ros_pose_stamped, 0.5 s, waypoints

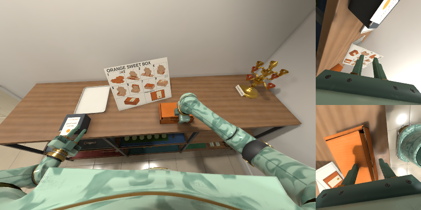R 440 -120 89, 23 2 -97, -97 -10 -24, 60. L 319 418 133, 97 -15 -21, 26 46 85, 27. Base. Head 2 54. Camera 111 3 659, 59 2 -81, 3 -100 0
right_pose: {position: {x: 0.4400, y: -0.1196, z: 0.0894}, orientation: {x: -0.736, y: 0.666, z: -0.080, w: 0.087}}
right_gripper: {position: 0.0602}
left_pose: {position: {x: 0.3193, y: 0.4184, z: 0.1329}, orientation: {x: 0.442, y: 0.639, z: 0.273, w: 0.568}}
left_gripper: {position: 0.0272}
base: {forward: 0.0000, left: 0.0000, turn_left: 0.000}
head: {pan: 0.035, tilt: 0.942}

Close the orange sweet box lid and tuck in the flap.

right_pose: {position: {x: 0.4369, y: -0.1192, z: 0.0682}, orientation: {x: -0.738, y: 0.668, z: -0.069, w: 0.074}}
right_gripper: {position: 0.0599}
left_pose: {position: {x: 0.2630, y: 0.5421, z: 0.1331}, orientation: {x: 0.589, y: 0.498, z: 0.372, w: 0.517}}
left_gripper: {position: 0.0302}
base: {forward: 0.0001, left: -0.0001, turn_left: 0.000}
head: {pan: 0.033, tilt: 0.942}
